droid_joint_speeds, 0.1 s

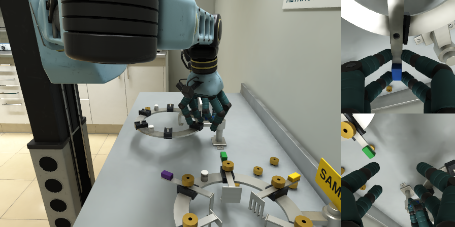R joints 97 62 -102 135 -93 75 103, 362 -160 199, 7 13 -99, -86 52 0, 49, tips 19 -32 131, 19 33 131, -19 32 131, -19 -32 131. L joints 87 23 -103 115 -112 73 157, 391 -7 137, 21 -12 -97, 51 86 0, 7, tips 18 10 130, 19 -13 131, -19 -13 130, -19 10 130. Torso joints 770. Base. Camera 289 -721 452, -2 92 -39, 100 2 0

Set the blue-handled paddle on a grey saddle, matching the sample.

[0.00, 0.00, 0.00, 0.00, 0.00, 0.00, 0.00, 0.56, 0.000, 0.000, 0.000, 0.000, 0.000, 0.000, 0.000, 0.000, 0.000, 0.000, 0.000, 0.000, 0.00, 0.00, 0.00, 0.00, 0.00, 0.00, 0.00, 1.00, 0.000, 0.000, 0.000, 0.000, 0.000, 0.000, 0.000, 0.000, 0.000, 0.000, 0.000, 0.000, 0.000, 0.000, 0.000, 0.00]
